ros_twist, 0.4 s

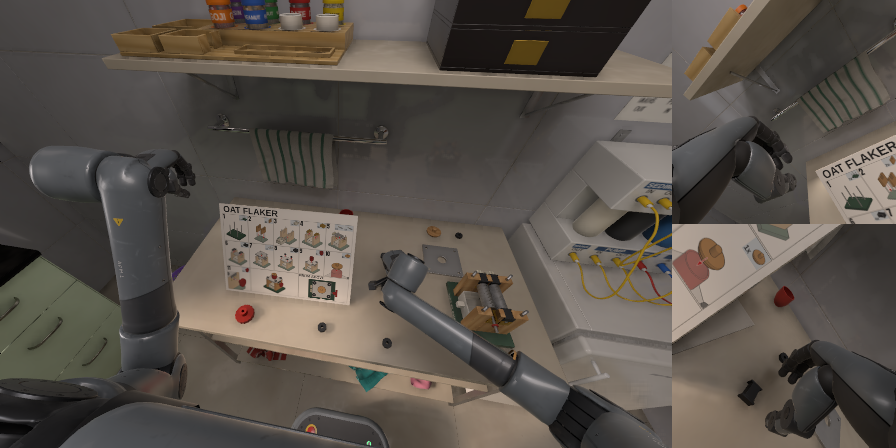R 546 -106 74, 4 -21 -98, 97 26 -2, 51, tips 16 13 124, 27 81 124, 6 81 125, -13 40 66. L 499 421 404, 32 10 -94, -91 -24 -34, 14, tips 16 -31 123, 25 -62 124, 6 -62 124, -13 -40 66. Base. Camera 129 12 736, 68 11 -73, 16 -99 0

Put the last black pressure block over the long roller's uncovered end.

right_twist: {linear: {x: -0.007, y: 0.050, z: -0.104}, angular: {x: 0.00, y: 0.00, z: 0.00}}
right_gripper: {position: 0.039}
right_thumb: {thumb_x: 0.000, thumb_y: 0.019, thumb_z: 0.000}
right_index: {index_x: 0.001, index_y: -0.013, index_z: 0.000}
right_middle: {middle_x: 0.000, middle_y: -0.016, middle_z: 0.000}
right_ring: {ring_x: 0.000, ring_y: 0.000, ring_z: 0.000}
left_twist: {linear: {x: 0.000, y: 0.000, z: 0.000}, angular: {x: 0.00, y: 0.00, z: 0.00}}
left_gripper: {position: 0.014}
left_thumb: {thumb_x: 0.000, thumb_y: 0.000, thumb_z: 0.000}
left_index: {index_x: 0.000, index_y: 0.000, index_z: 0.000}
left_middle: {middle_x: 0.000, middle_y: 0.000, middle_z: 0.000}
left_ring: {ring_x: 0.000, ring_y: 0.000, ring_z: 0.000}
cmd_vel: {linear: {x: 0.000, y: 0.000}, angular: {z: 0.000}}
